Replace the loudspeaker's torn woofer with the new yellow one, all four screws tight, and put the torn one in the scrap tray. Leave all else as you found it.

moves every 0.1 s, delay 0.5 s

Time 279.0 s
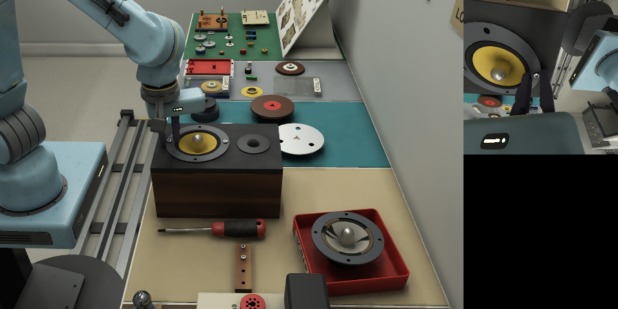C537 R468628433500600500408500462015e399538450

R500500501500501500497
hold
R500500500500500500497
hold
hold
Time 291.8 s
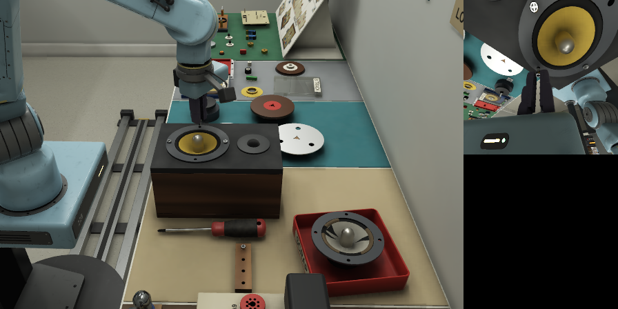C537 R483625447499600500441499419007e409542434

R500502500
R500503500
R500503500
R500503500
R500502500
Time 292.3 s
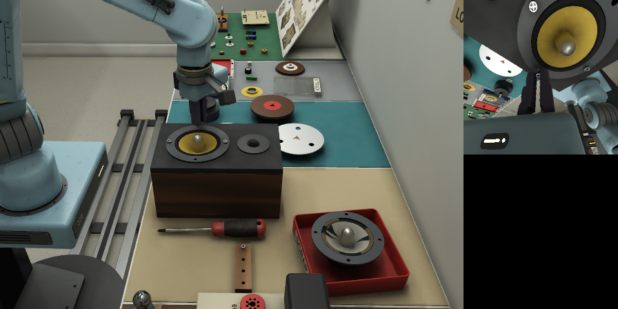C537 R483626447499600500441499419007e410542434

R500500500
hold
hold
hold
hold
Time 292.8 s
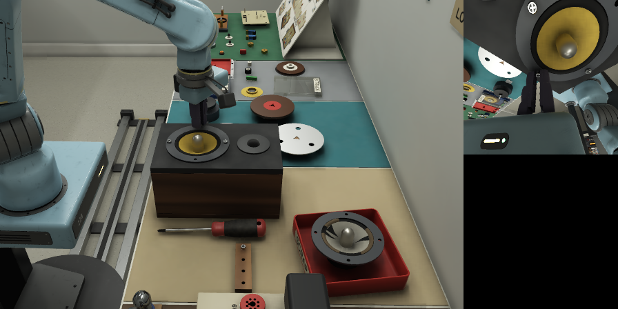C537 R483628446499600500441499419007e410543433

hold
R499501501500522500500
R499501501500544500500
R499501502500552500500
R499501502500552500500
R500501502500552500500
R500501502501552500500
R500501502501553500500
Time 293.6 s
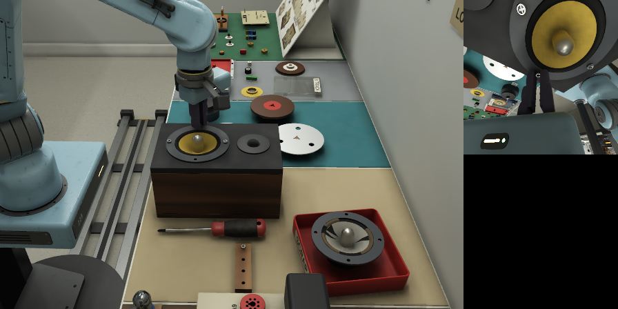C537 R483628447499600500425499434007e410542434

R501501502500553500500
R501501502500553500500
R501501502500552500500
R502501502501553501500
R502501501501553501500
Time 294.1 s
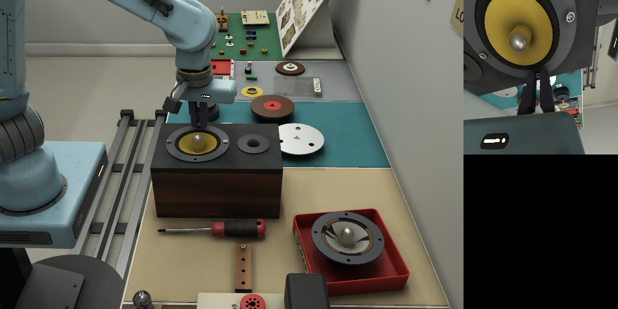C537 R483628447500600501403500526007e410541441

R502501501500553500500
R502501501500552500500e502500502
R502501500501552500500
R502501500501553500500
R502501500500553500500
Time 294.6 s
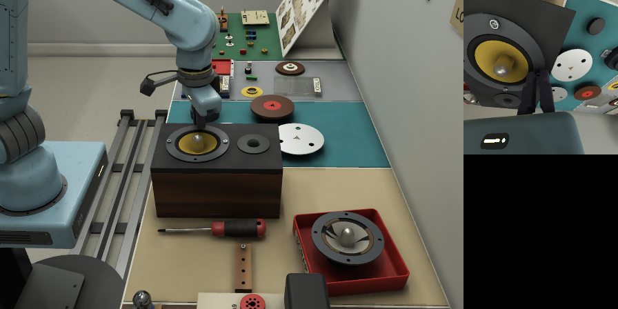C537 R483628448500600501469499595007e410541445

R502501499501552500500
R502501499501552500500
R502501499501552500500
R501501499501552500500
R501501498501553500500
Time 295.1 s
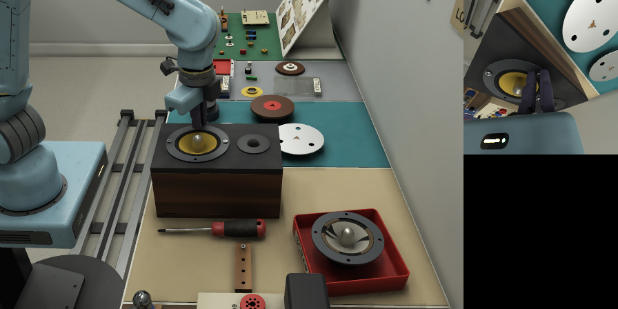C537 R484628448501600500562500579007e411540447

R500501498500553500500
R500501499500552500500
R500501499501553499500
R499501499501553499500
R499501499500553500500e500500501
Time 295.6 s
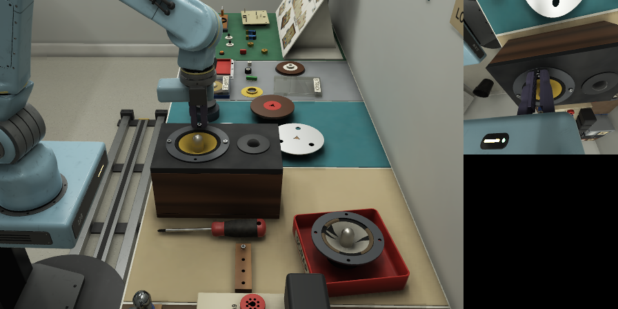C537 R484628447500600500600500492007e411540450

R499501499500553500500
R499501499500543500500
R500501500500522500500
R500501500500506499508
hold
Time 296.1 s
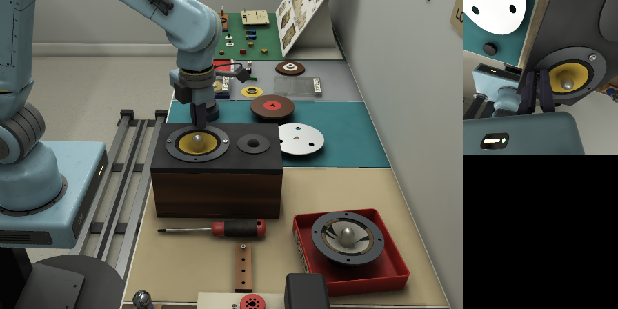C537 R484628446500600499549499413007e411540453

R500501500500500500500
hold
hold
hold
R501500499500493500500
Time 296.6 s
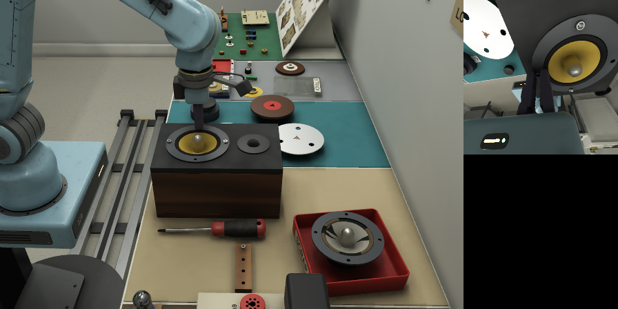C537 R483628446500600499502499400011e411540453

R501499498500484500500
R502499499500469500500
R503500500500455500500
R503500501500449500500
R502500502500448500500
R502500503499448500500
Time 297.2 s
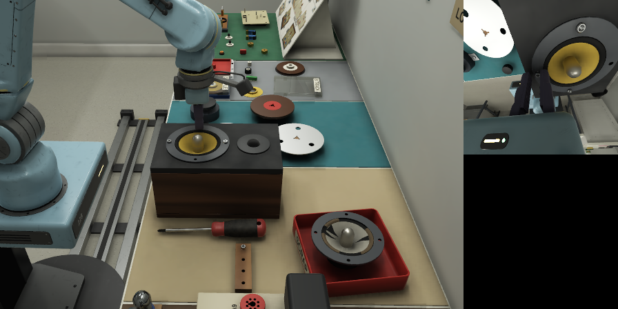C537 R484628446500600499508499400015e411540453

R502500502499448500500
R501500502500448500500
R500500503500449501500
R500501503499448501500
R499501503499448500500e499501493
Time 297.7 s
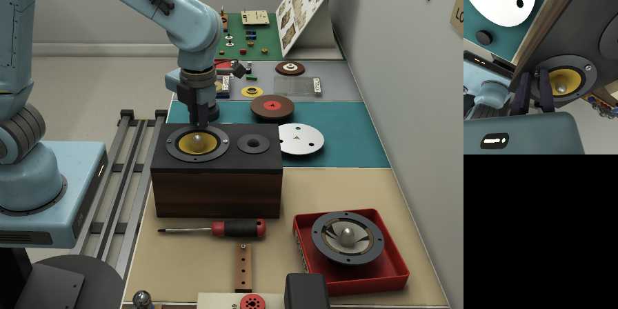C537 R485627446501600500580499441015e412540452

R498500502500449500500
R498500502500449500500
R498500503500448500500
R498500502500448500500
R498500501500449500500
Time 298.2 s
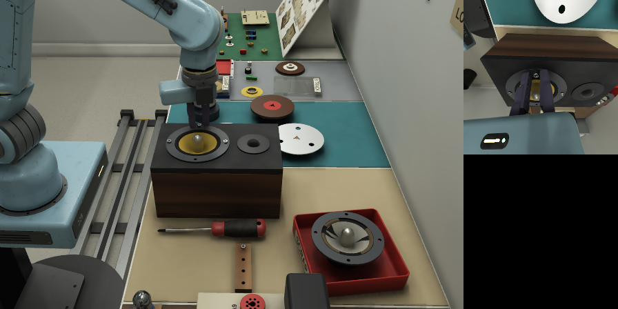C537 R485628448500600500594500533015e412541450

R497500500499448500500
R497500500499448500500
R497500499500449500500
R497501498500448500500
R497500498500448500500
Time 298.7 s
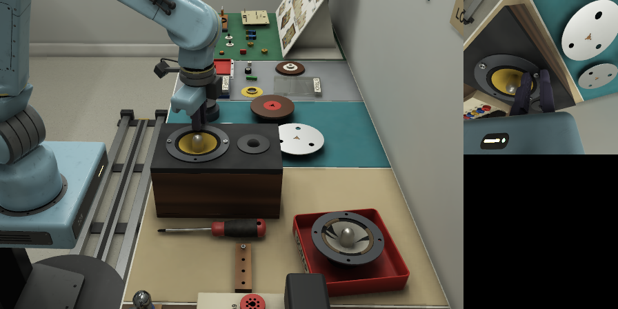C537 R484628449500600501527499596015e411541447

R498500499500448500500e498501491
R499500498500449500500
R499500497500449499500
R500500497500448499500
R500500497500448500500
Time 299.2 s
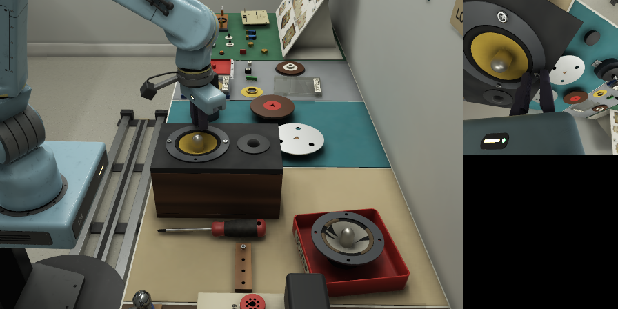C537 R482628448500600500435499576015e410541444

R501500497500448500500
R501500497500447500500
R502501498499448500500e502503485
R503501500500452500500
R502500500500464500500
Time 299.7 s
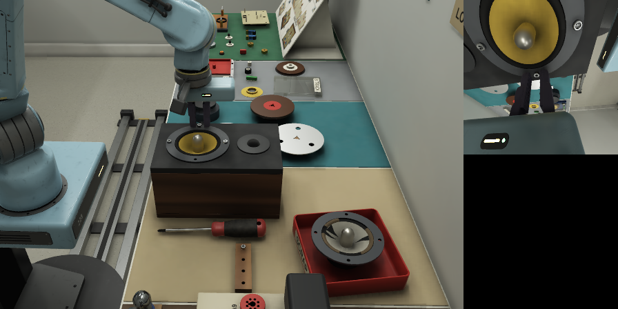C537 R482628447500600500401500490015e409541440

R501500500500484500500
R501500501500496500491
hold
hold
hold
